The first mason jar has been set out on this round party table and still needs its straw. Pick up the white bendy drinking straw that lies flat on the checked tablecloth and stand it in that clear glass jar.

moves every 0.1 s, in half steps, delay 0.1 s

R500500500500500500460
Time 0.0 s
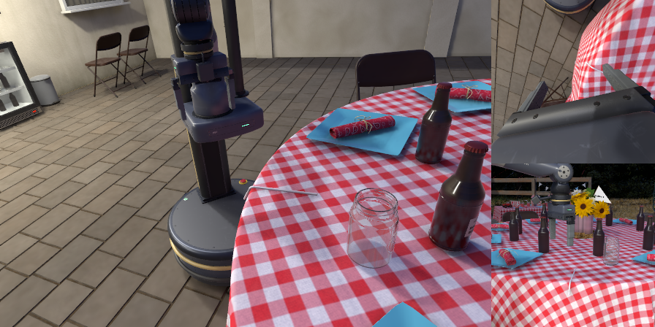C531 R471563430499600500593500536110e463475508

R504502500500496500460
R510504495500492500460
R519512491500486500460
R531520484500476500460
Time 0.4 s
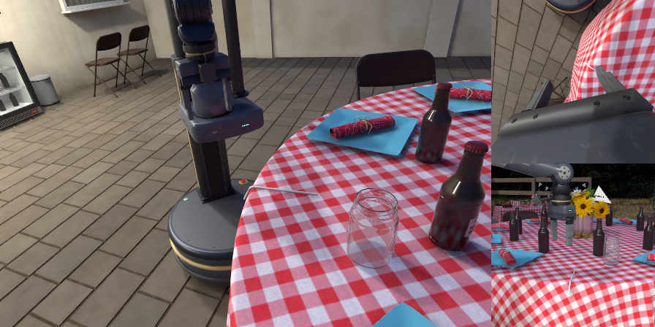C531 R473564429499600500592501540082e463475507

R539528480500468500460
R543536477500466498462
R543542477500464498500
R543546477498464500500
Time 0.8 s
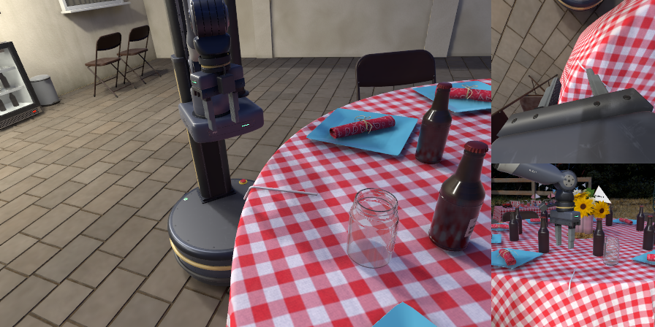C531 R481571424500600501580500560048e466478501

R539550480498464500500
R537554480500464498500
R533556482500464498500
R531562486498464500500
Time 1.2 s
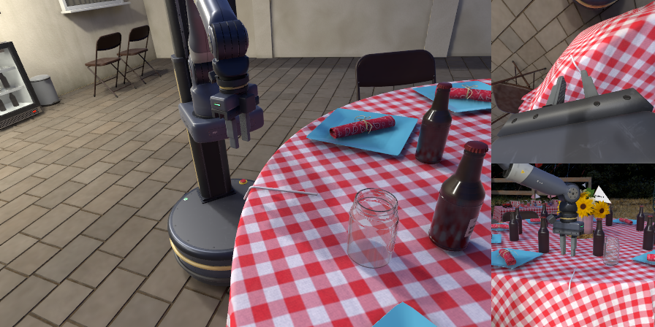C531 R490582419500600500561500579032e471483492

R525564488498466500500
R521568489500466498500
R515568491500472498500
R510568495498484500500
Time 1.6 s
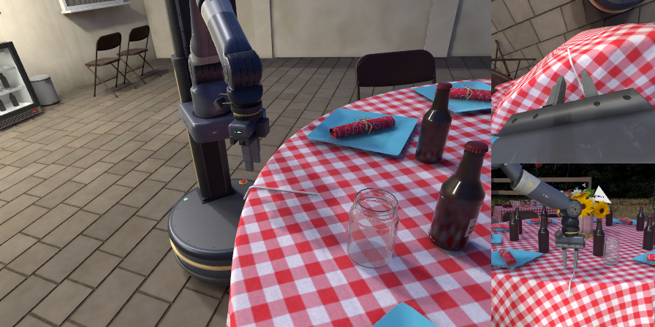C531 R496598416500600500536500593032e476492482

R506554498498492500500
R502538500
R500520502
hold
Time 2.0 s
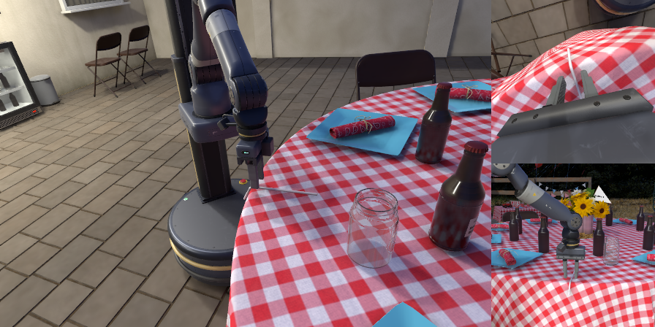C531 R497607416500600500533500594032e478495479

hold
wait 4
R498496502
hold
hold
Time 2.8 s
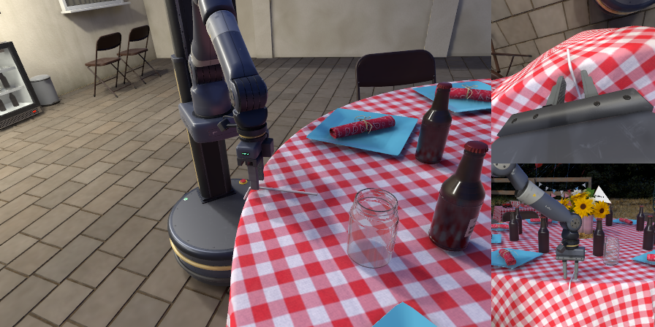C531 R496607416500600500533500594032e478495479

R498500500
hold
R498504502
R496506502500500500488
R496508502
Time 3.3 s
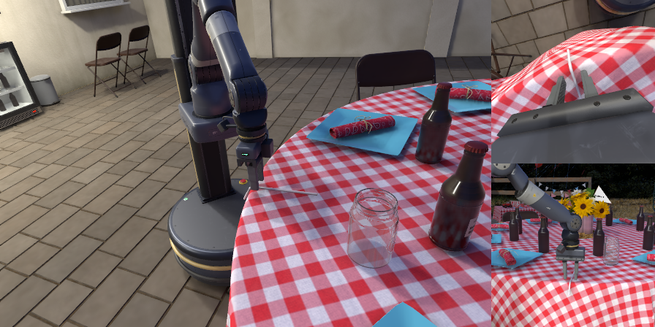C531 R496608416500600500533500594032e478496478

R496506500502502500500
R498506500
R498506502500500500500
R500506502
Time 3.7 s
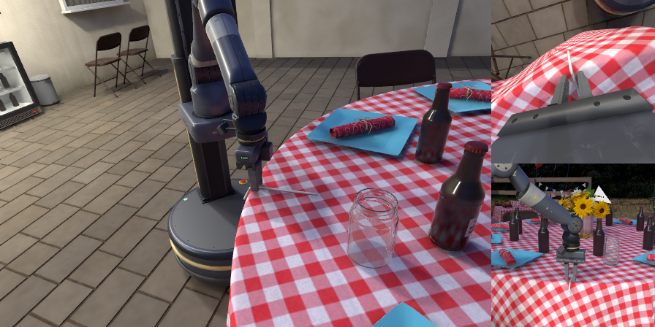C531 R496610416500600501534499594020e478497477

R500506502
R498506500
R498498502
hold
hold
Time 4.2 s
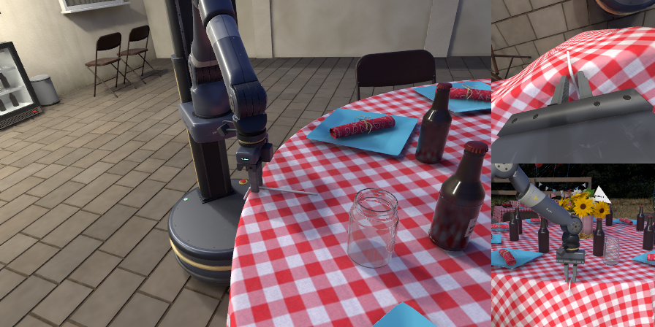C531 R496611416500600500534500594020e478497477

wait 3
R500498500500500500487
hold
hold
R498498502
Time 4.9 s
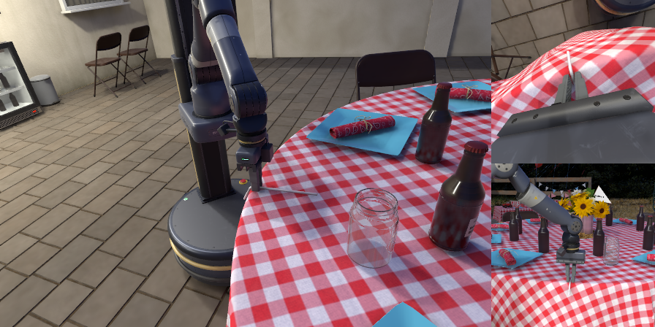C531 R496611416500600501534499594006e478497477

R498498502500500500497
hold
hold
R500482500498498500509
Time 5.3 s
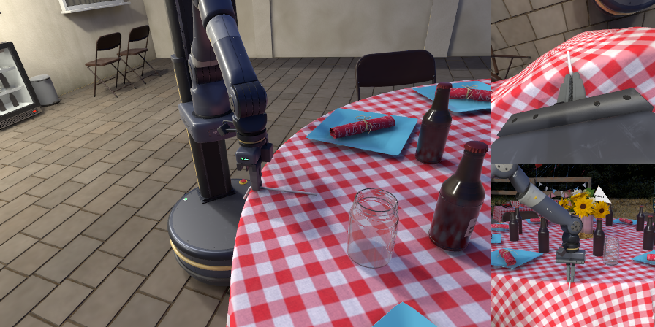C531 R496610416500600501534499594004e478497477

R500466498496494502500
R502450494492488508500
R505442488489480515500
R509438481485474517500
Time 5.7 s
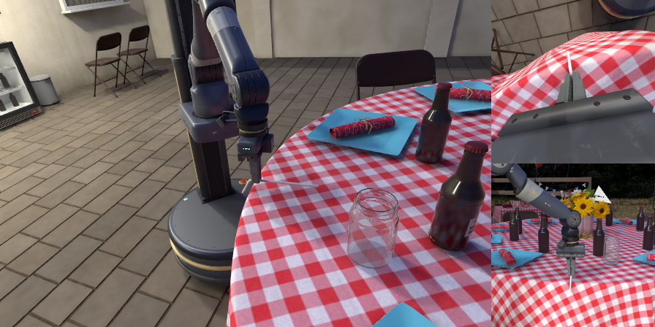C531 R497601414494600495525506597005e479493482

R509442479483472517500
R513442475483472519500
R516442471483472521500
R518442467483472521500
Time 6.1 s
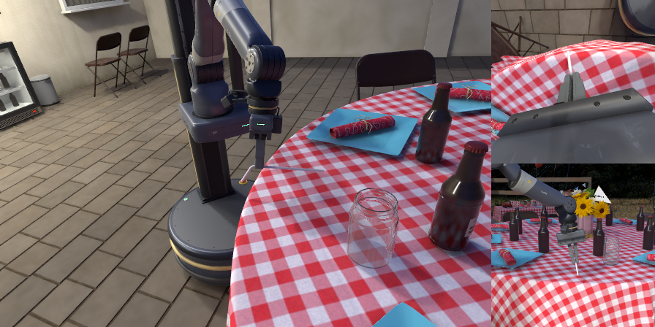C531 R499590409484597483505518598005e481490486

R520442467483472519500
R522444463483472519500
R526444460485474521500
R528444458485474521500
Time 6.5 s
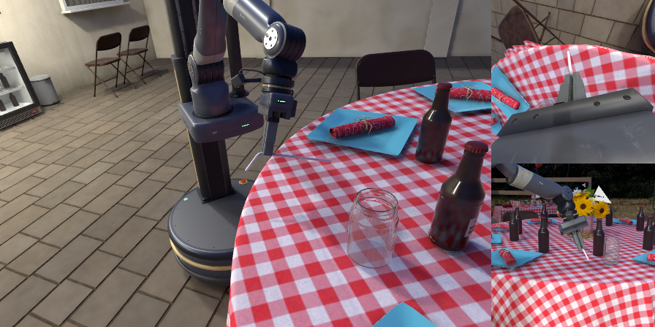C531 R504576400474590465478529593005e485489489

R530444458483474521500
R529446456483474521500
R531446452483474521500
R533448450483474521500
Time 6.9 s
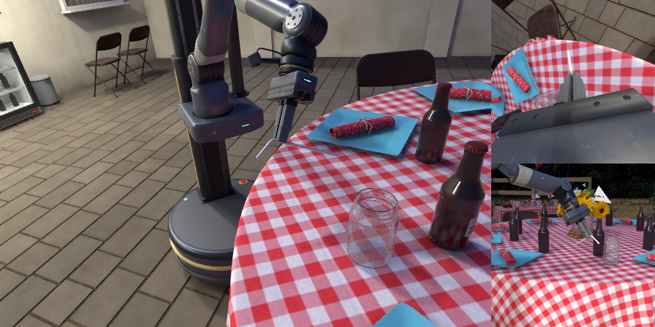C531 R511565390469581450456534583005e489491489

R535448450481472523500
R535450452481474523500
R537450450483474523500
R535454450483476521500
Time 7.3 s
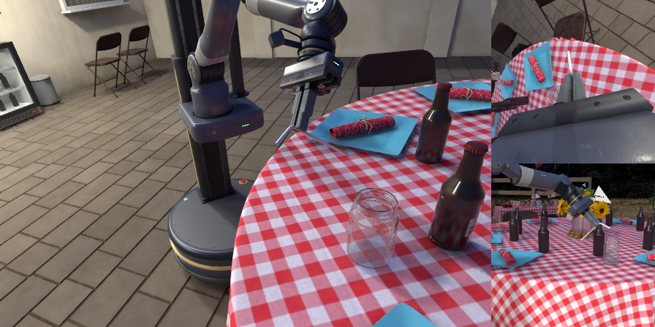C531 R519554379467568434435534568005e494495487

R537456450481476521500
R539458450481474523500
R539460450481476525500
R535464452481476523500
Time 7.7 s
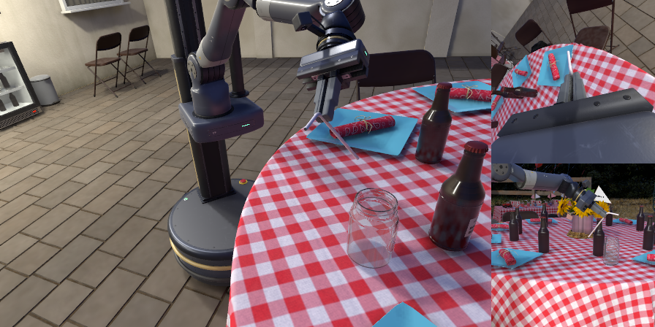C531 R528546368470553421418528550005e499501483

R535466452481476525500
R535468454481478525500
R537472454481478525500
R535476456481478525500
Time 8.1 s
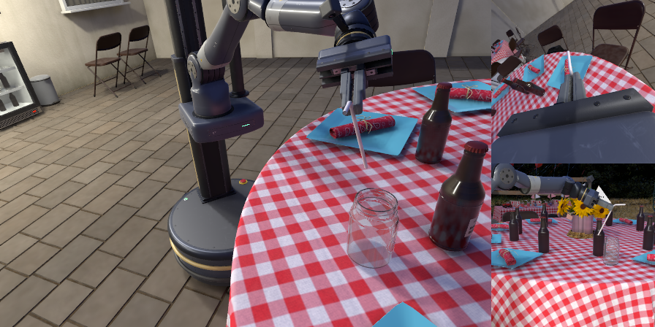C531 R535540358474539412408519535005e502507480

R532482460481478523500
R528486466483480521500
R522488473485484519500
R515494481489488515500
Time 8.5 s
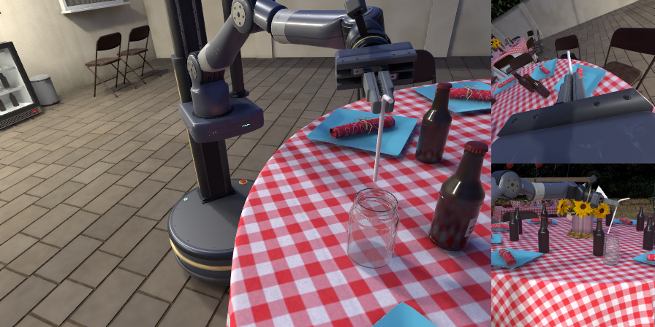C531 R542536350483524404402505519005e504514476

R507498490492492508500
R502498496
hold
R498498502500500500500
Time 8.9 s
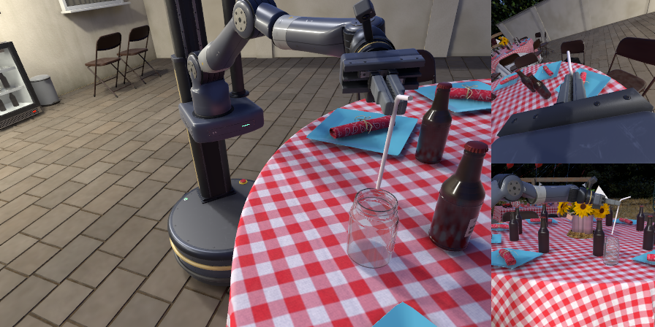C531 R544536348487519403401500514005e505517474

R496498502
hold
hold
R498510500
R498524500502500500500
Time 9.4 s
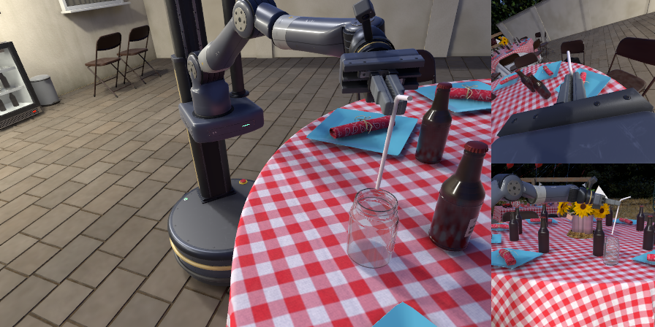C531 R544537348487519403401500514005e505517474

R500548500504500500500
R498566502506500500500
R498582504508500500500
R498586504510500499500
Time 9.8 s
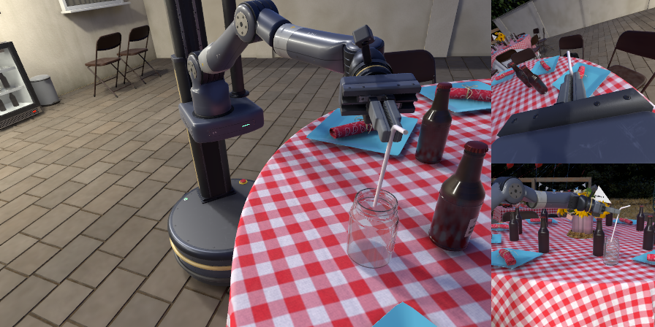C531 R545548348487522403401500514005e506520473

R498586504510500499500
R498576504508500498500
R498562504506500498500
R498548502504500500500
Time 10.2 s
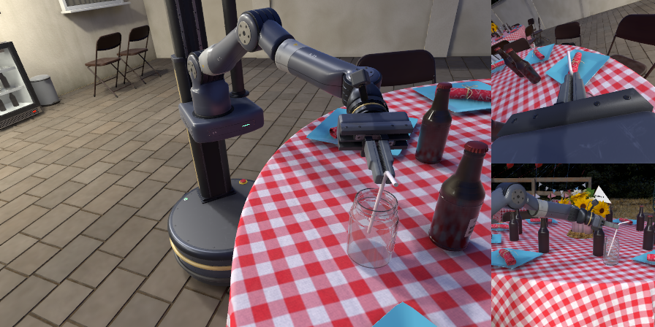C531 R545567348487529405401500514005e507526471

R496532502504500500500
R496520502
hold
R498502502
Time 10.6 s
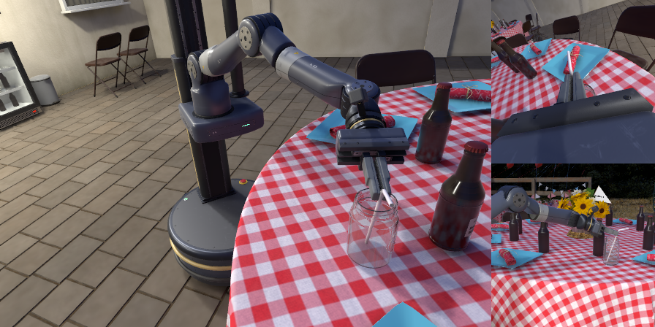C531 R544573348487531406401500514005e507528470

hold
hold
R498498502500500500527
hold
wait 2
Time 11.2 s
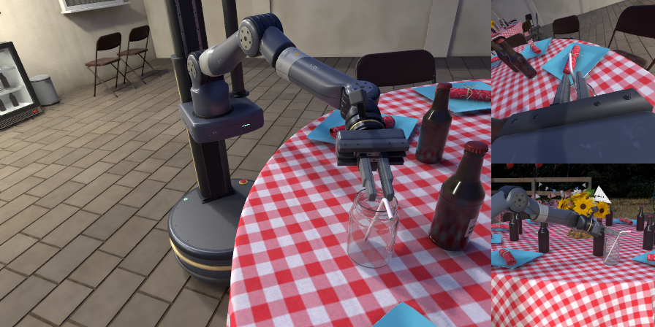C531 R545573348487531406401500514019e507528470

hold
hold
R498494506
R501490516
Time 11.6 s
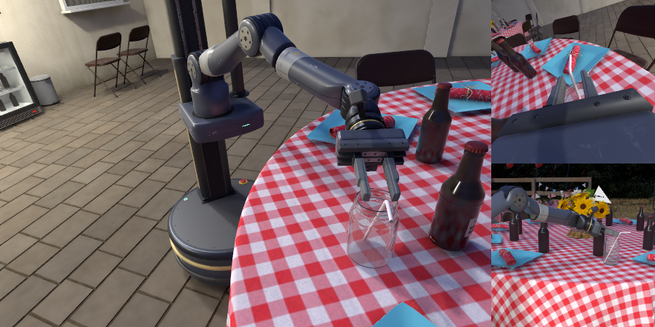C531 R545573349487531406401500514032e508528470

R504480532
R505468550
R506450562
R506436560
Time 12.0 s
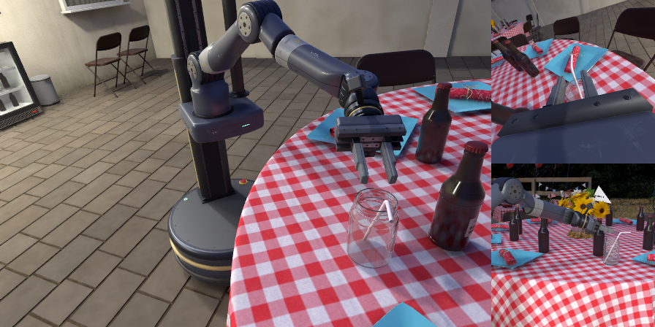C531 R546566358487531406401500514032e507516477

R505430552
R504438542
R502454528
R499468518
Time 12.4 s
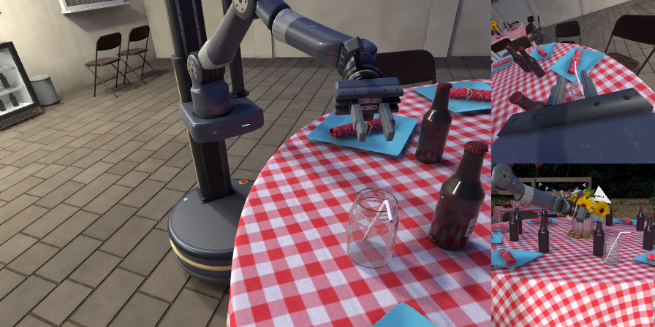C531 R547555367487531406401500514032e506507483

R499480510
hold
hold
hold
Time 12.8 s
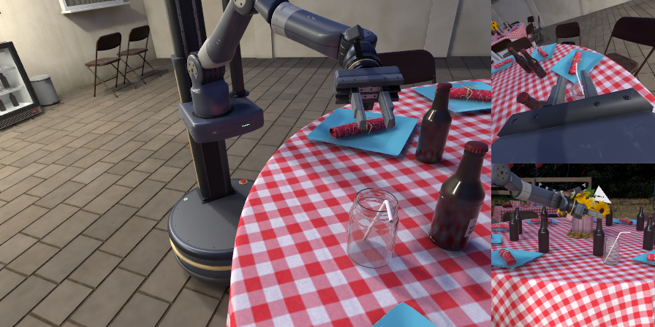C531 R547551368487531406401500514032e505504485

hold
hold
hold
hold
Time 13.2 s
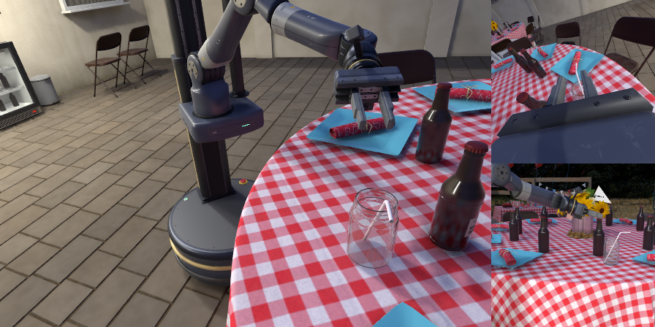C531 R547551368487531406401500514032e505504485

hold
hold
hold
hold
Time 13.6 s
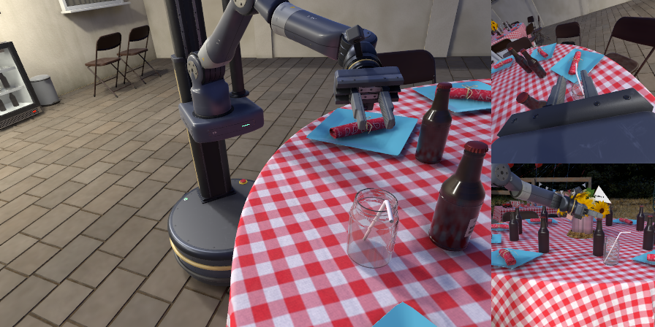C531 R547551368487531406401500514032e505504485

done
